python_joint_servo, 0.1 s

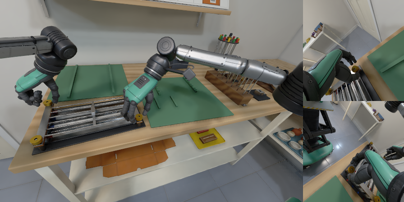R joints 115 54 -97 100 130 -74 -68, 482 -135 876, -1 0 -100, -32 95 0, 34, tips 15 22 125, 23 71 125, 7 71 125, -10 40 66, -21 39 60. L joints 118 16 -106 67 77 -107 129, 638 147 875, 1 0 -100, -13 -99 0, 34, tips 15 -22 124, 24 -71 125, 6 -71 125, -10 -40 66, -21 -39 59. Torso joints 139. Base. Head -22 25. Camera 204 -36 1184, 69 -35 -63, -37 -92 10
right.servo_j([2.007, 0.944, -1.699, 1.741, 2.264, -1.296, -1.190])
right.gripper.move(0.034)
right.move_thumb(0.015, 0.022, 0.125)
right.move_index(0.023, 0.071, 0.125)
right.move_middle(0.007, 0.071, 0.125)
right.move_ring(-0.010, 0.040, 0.066)
right.move_little(-0.021, 0.039, 0.060)
left.servo_j([2.061, 0.275, -1.850, 1.173, 1.348, -1.873, 2.246])
left.gripper.move(0.034)
left.move_thumb(0.015, -0.022, 0.124)
left.move_index(0.024, -0.071, 0.125)
left.move_middle(0.006, -0.071, 0.125)
left.move_ring(-0.010, -0.040, 0.066)
left.move_little(-0.021, -0.039, 0.059)
torso.move(0.139)
base.move(0.000, 0.000, 0.000)
head.move(-0.392, 0.436)

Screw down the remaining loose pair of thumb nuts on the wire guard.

right.servo_j([2.005, 0.902, -1.710, 1.691, 2.294, -1.360, -1.305])
right.gripper.move(0.032)
right.move_thumb(0.015, 0.025, 0.124)
right.move_index(0.024, 0.071, 0.125)
right.move_middle(0.007, 0.070, 0.125)
right.move_little(-0.021, 0.039, 0.059)
left.servo_j([2.063, 0.226, -1.884, 1.088, 1.414, -1.901, 2.312])
left.gripper.move(0.033)
left.move_thumb(0.015, -0.024, 0.124)
left.move_index(0.024, -0.070, 0.125)
left.move_middle(0.006, -0.070, 0.125)
left.move_little(-0.021, -0.039, 0.060)
torso.move(0.140)
head.move(-0.389, 0.435)
